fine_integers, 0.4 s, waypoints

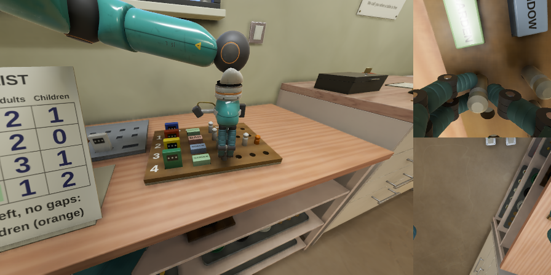R 318 -192 1294, 0 0 -100, 0 100 0, 126, tips 0 -75 146, 12 74 147, -12 74 147. L 429 258 831, 1 -1 -100, 72 69 -1, 7, tips 0 12 145, 12 -12 146, -12 -12 147. Base. Head 46 30. Camera 171 65 1060, 60 62 -51, 72 -70 0
31823,-19191,129390,7,31408,-15,12610,0,-7489,14559,1152,7363,14674,-1151,7364,14674,42919,25776,83083,12338,28778,-164,731,0,1214,14520,1151,-1245,14602,-1151,-1209,14703,0,0,0,8004,5323

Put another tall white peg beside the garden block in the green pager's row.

31823,-19188,129389,6,31408,-16,12610,0,-7487,14560,1151,7360,14675,-1152,7360,14675,42929,25790,82692,12333,28779,-159,0,0,839,14422,1152,-1024,14587,-1152,-750,14556,-12,-1,1,7997,5322
